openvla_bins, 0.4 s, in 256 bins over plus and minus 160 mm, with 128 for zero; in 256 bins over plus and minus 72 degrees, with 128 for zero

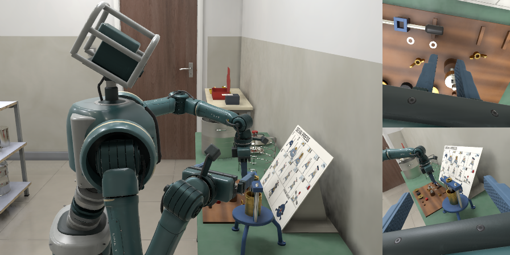R 84 105 899, 47 -16 87, 88 15 -45, 110. L 206 184 1483, 6 97 25, -8 25 -97, 28. Base. Camera 655, 0 -97 -26

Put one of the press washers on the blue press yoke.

128 128 128 128 128 128 255 128 166 157 128 116 131 65 128 128 128
